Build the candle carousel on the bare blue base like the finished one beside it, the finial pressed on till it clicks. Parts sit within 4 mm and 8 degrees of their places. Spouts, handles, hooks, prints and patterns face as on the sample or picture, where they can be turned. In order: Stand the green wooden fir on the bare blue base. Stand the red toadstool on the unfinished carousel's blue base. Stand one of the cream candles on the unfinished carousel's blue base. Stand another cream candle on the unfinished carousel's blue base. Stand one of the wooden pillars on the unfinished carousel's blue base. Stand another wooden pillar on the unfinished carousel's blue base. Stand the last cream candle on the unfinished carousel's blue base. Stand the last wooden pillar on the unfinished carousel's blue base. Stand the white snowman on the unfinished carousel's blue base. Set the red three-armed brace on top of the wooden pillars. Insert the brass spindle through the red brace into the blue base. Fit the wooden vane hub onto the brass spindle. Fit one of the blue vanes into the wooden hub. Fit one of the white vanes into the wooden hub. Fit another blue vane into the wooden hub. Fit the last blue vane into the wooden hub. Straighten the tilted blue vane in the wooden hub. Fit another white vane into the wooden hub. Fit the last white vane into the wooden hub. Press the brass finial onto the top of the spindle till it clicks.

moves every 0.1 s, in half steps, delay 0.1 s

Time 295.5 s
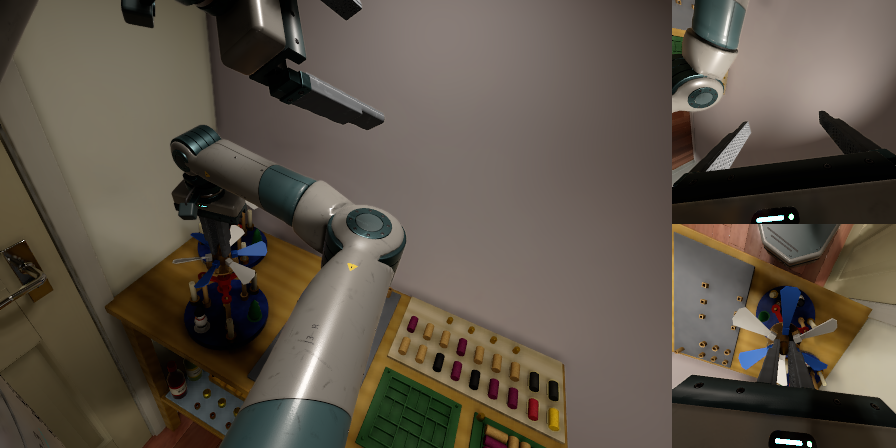C540 R455649393503599511403501522015e520583334 L513531354569544558476439575128e411510378

R501498494
hold
hold
hold
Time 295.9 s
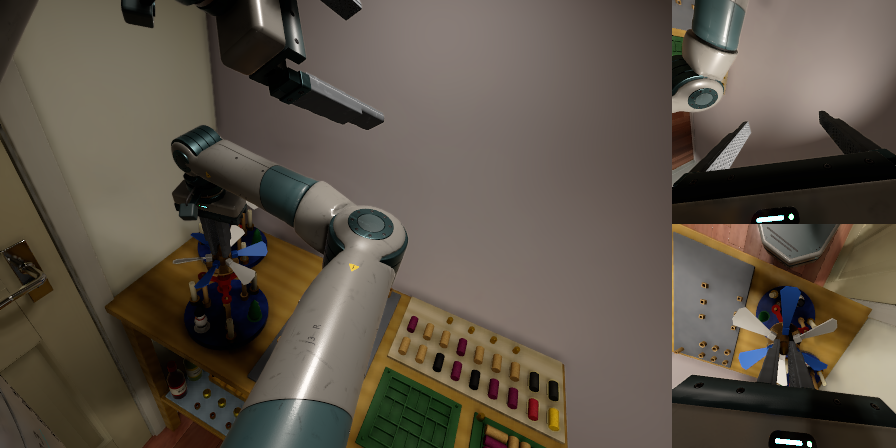C540 R455649393503599511403501522015e520584334 L513531355569544558476439575128e411510378

hold
R500498497500500500535
hold
hold
hold
